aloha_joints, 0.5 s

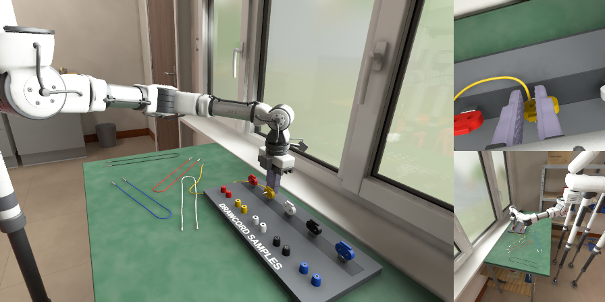R joints -34 79 91 86 -79 -89 -51, 800 -94 55, 0 1 -100, -2 -100 -1, 14. Torso joints 662. Base. Camera 323 -628 452, 47 80 -37, 87 -49 3
[-0.591, 1.374, 1.587, 1.497, -1.376, -1.548, -0.894, 0.13, 0.662, 0.000, 0.000, 0.000]

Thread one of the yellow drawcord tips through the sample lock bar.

[-0.608, 1.411, 1.566, 1.546, -1.411, -1.578, -0.921, 0.13, 0.662, 0.000, 0.000, 0.000]
